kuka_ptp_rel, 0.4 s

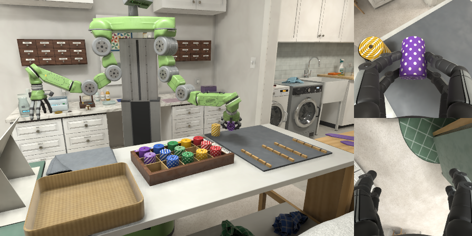R joints 71 -20 69 68 108 160 38, 181 -556 180, 0 0 -100, 100 1 0, 126, tips 18 -74 147, 18 74 147, -18 74 147, -18 -74 147. L joints 50 6 34 54 83 144 -40, 195 587 96, -64 16 -75, 24 97 0, 37, tips 19 27 146, 18 -26 146, -18 -26 146, -18 27 146. Torso joints 776. Base. Camera 1569 247 535, -96 1 -27, 1 100 -1

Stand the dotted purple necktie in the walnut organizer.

R: PTP_REL {A1 -0.07, A2 0.01, A3 -0.01, A4 0.00, A5 -0.03, A6 0.00, A7 0.06}
L: PTP_REL {A1 5.63, A2 -5.55, A3 2.74, A4 11.02, A5 16.04, A6 -4.11, A7 -5.90}
L: GRIP(22.4)
